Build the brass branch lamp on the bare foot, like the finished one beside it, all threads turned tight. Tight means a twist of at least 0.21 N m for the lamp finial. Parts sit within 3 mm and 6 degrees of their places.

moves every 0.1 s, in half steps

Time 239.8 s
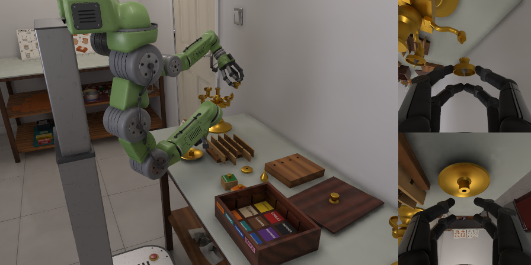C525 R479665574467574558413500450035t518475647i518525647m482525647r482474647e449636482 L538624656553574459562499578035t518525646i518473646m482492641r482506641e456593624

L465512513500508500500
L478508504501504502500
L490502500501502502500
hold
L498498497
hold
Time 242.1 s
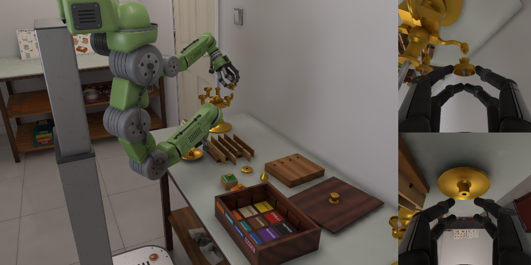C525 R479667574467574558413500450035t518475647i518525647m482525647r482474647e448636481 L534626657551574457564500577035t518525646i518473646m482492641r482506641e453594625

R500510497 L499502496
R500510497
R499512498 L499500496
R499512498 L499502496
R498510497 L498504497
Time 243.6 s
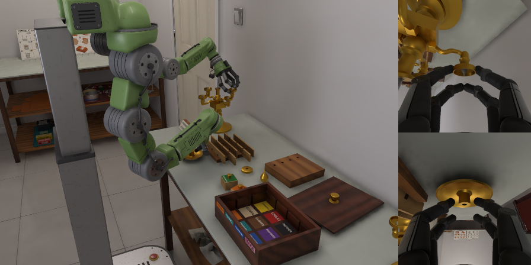C525 R479672574467574558413500450035t518475647i518525647m482525647r482474647e448637481 L534632657551574457564500577035t518525646i518473646m482492641r482506641e453597625

hold
hold
Rt500503500i500497500m500498500r500503500 Lt500487496i500519494
Rt500509500i500492500m500492500r500508500 Lt500495499i500507499m500501500r500499500
Rt500513500i500487500m500488500r500512500 Lt500501500i500499500m500499500r500501500
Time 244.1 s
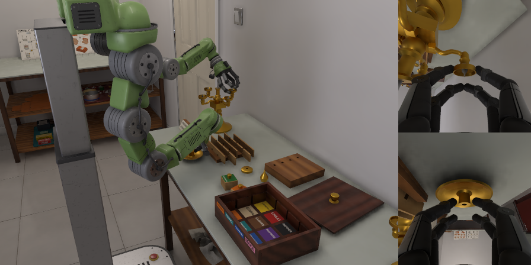C525 R479672574467574558413500450024t518481647i518521647m482521647r482479647e448637481 L534633657551574457564500577037t518526647i518473646m482492641r482506641e453597625

Rt500503499i500496499m500497499r500503499 Lt500501500r500501500
Rt500506497i500490496m500491496r500509496 Lt500501500i500498500m500498500r500502500
Rt500511494i500482492m500485493r500515493 Lt500502500i500498500m500497500r500503500
Rt500516493i500478490m500480491r500520491 Lt500505500i500495500m500493501r500507501
Rt500515494m500486494r500514494 Lt500510500i500490500m500480504r500521504
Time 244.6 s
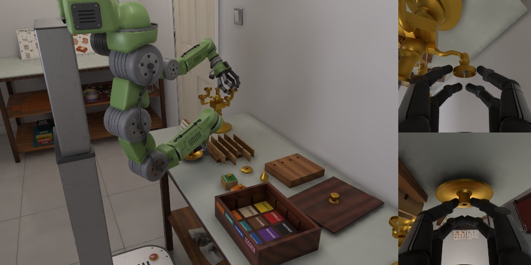C525 R479672574467574558413500450016t518484646i518516646m482506641r482494641e448637481 L534633657551574457564500577046t518531647i518469646m482487642r482512641e453597625

Rt500516494i500478491r500510496 Li500491500m500478504r500524505
Lt500504500i500495500m500481503r500520504
Rt500515494 Li500499500r500511502
Li500501500m500495501r500505501
R499496498 L497494500m500497501r500503500
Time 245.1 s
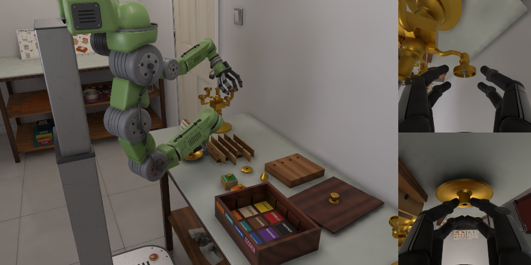C525 R479672574467574558413500450016t518485646i518517646m482506642r482494642e448637481 L534633657551574457564500577059t518537647i518462646m482464646r482535647e453597625

R499482498 L484474509
R500464500 L470446520
R505438514 L462418525
R512416531500502500500 L457400526
R521406549 L443406517
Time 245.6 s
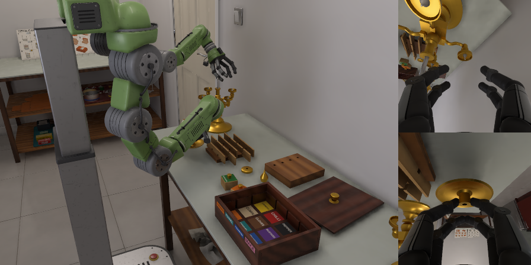C525 R481658578467574559413500451016t518484646i518517646m482506642r482494642e452635485 L525614663552574458564499577058t518537647i518463646m482463647r482537646e450589629

R527408562500504500500 L428428503
R531412569500506500500 L409472490
R530414572502506499500e532482544 L393510482e436510470
R530416572502506499500e553464580 L390542478e432514458
R530416575500504500500 L396560479
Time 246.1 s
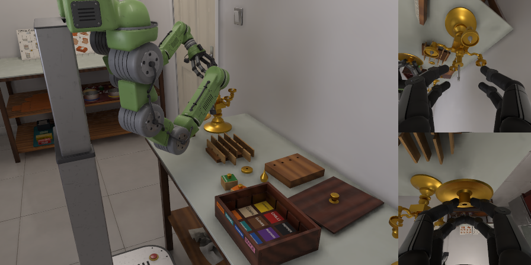C525 R490635598470574560411500455016t518484646i518516646m482506642r482494642e466627504 L499614661552574458564499577058t518537647i518463646m482463647r482537646e435589622

R532418575500506500500 L404578481
R532418575500508500500 L411586483
R535418576500508500500 L414590484
R535422576502506499500 L417590484
R532426578502506499500e521464539 L422592485e464508471
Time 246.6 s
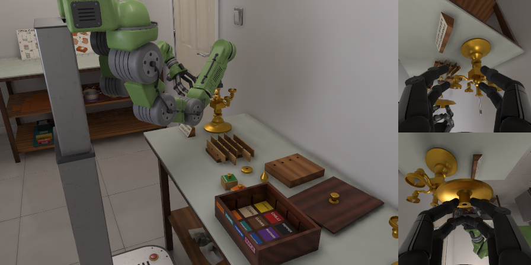C525 R499615620473574561408500460016t518484646i518516646m482506642r482494642e478611525 L476637658552574458564499577058t518537647i518463646m482463647r482537646e422602612

R534428581502506499500 L427590484
R537436585499506498500 L435580485500502500500
R537446585502506499500 L445570488
R534462577502506499500 L458554493
R531472566 L470538492
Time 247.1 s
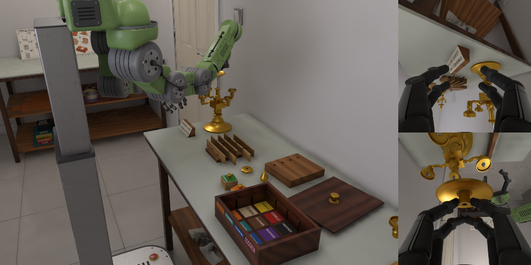C525 R509601643475574562407499464016t518484646i518516646m482506642r482494642e486589542 L462656656552574457565499576058t518537647i518463646m482463647r482537646e415607607

R524484550502504499500 L483520493
R517494534 L491508494
R510498517
R505498506 L498498497
hold
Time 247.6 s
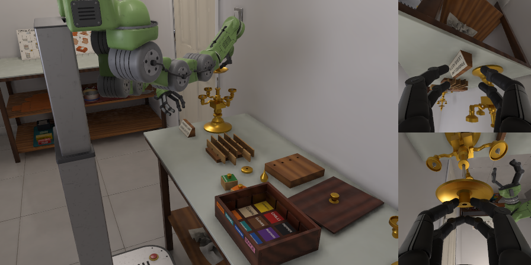C525 R512600650476574563406499465016t518484646i518516646m482506642r482494642e489577548 L460659656551574457565500576058t518537647i518463646m482463647r482537646e414609606

R499500498500502497500
hold
hold
hold
hold
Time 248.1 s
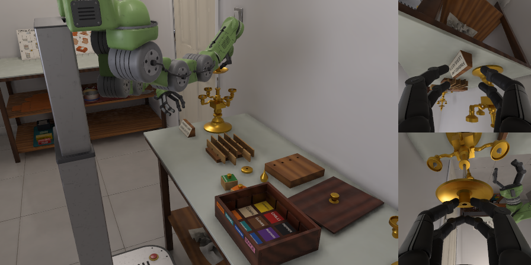C525 R512600650477574563406500466016t518484646i518516646m482506642r482494642e488578548 L460659656551574457565500576058t518537647i518463646m482463647r482537646e414609606

hold
hold
hold
R497496492
hold
hold
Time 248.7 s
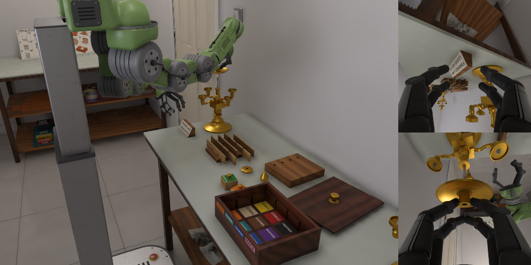C525 R512600650477574563406500466016t518484646i518516646m482506642r482494642e488578548 L460659656551574457565500576058t518537647i518463646m482463647r482537646e414609606

hold
hold
hold
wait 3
R498504497
R498512497
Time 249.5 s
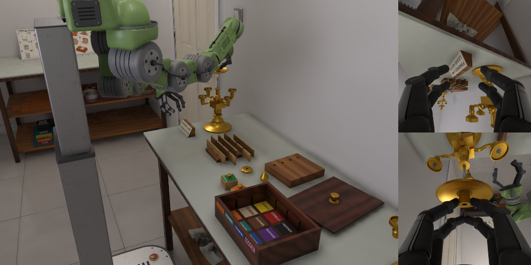C525 R512600650477574563406500466016t518484646i518516646m482506642r482494642e488579548 L460659656551574457565500576058t518537647i518463646m482463647r482537646e414609606

R498520497
R498522497
R498518497
R499510496
R498508494
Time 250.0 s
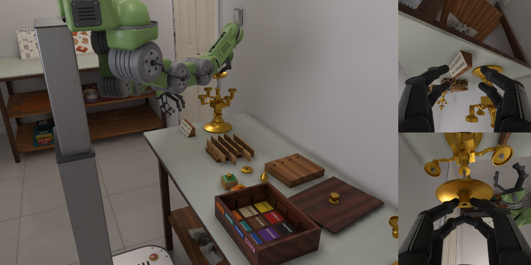C525 R512606650477574563406500466016t518484646i518516646m482506642r482494642e488581547 L460659656551574457565500576058t518537647i518463646m482463647r482537646e414609606

R498508494
hold
hold
hold
hold
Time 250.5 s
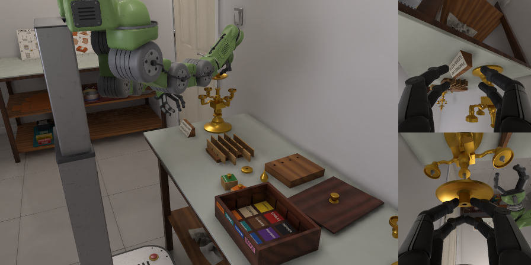C525 R512608650477574563406500466016t518484646i518516646m482506642r482494642e488582547 L460659656551574457565500576058t518537647i518463646m482463647r482537646e414609606

hold
hold
R496516495
R496536495
R498548497
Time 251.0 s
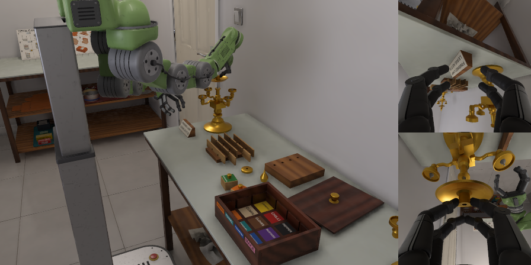C525 R512611650477574563406500466016t518484646i518516646m482506642r482494642e487584546 L460659656551574457565500576058t518537647i518463646m482463647r482537646e414609606

R498546497
R498536497
R498518497
R498506497
hold
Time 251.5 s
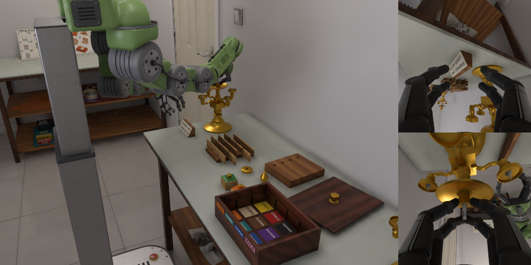C525 R512619650477574563406500466016t518484646i518516646m482506642r482494642e487588545 L460659656551574457565500576058t518537647i518463646m482463647r482537646e414609606

hold
R498500497t500508497i500488496m500495498r500505498
R499498496t501500500i500499500m500499500r500501500
R500494493t500499500i500501500m500501500r500499500
R502488486t500499500i500501500m500501500r500498500 L502494496
R509466469t500499500i500502500m500502500r500498500 L514470485
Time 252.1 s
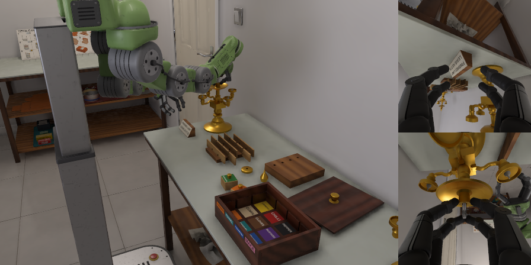C525 R512619649478574563406500466020t519482647i518518647m482508642r482493642e487588545 L460658656551574457565500576058t518537647i518463646m482463647r482537646e414609606

R516446447t500498500i500502500m500503500r500498500 L526444471
R523442419501504502500t500492500i500508500m500512502r500488502 L538420460501496502500
R528452398501510502500t500491500i500509500m500516503r500483503 L546406454502492503500
R528474386498514501500t500493500m500515503r500484503 L551400451504490505500
R525494381498518501500m500510502r500490502 L552400452501488504500e510488470
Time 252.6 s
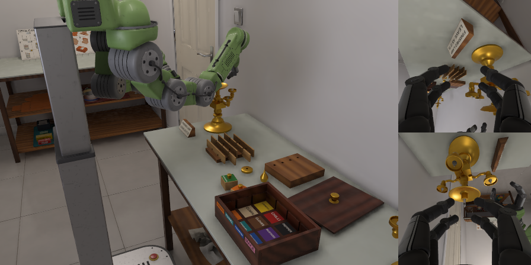C525 R519607628482574565404500473038t519473647i518527647m482522645r482477645e488598533 L471638646552577461560499580058t518537647i518463646m482463647r482537646e416600597

R522508380498520501500m500506501r500495501e490558428 L552402452501486504500e513506481
R522514380498520501500t500499500i500501500m500503501r500497501e485550425 L555406450501486504500e515504484
R523512379498522501500e482542424 L559412442502486506500e518500484
R523518379498524501500 L563424434502486506500e520500483
R523516379500524500500 L569438425504484505500
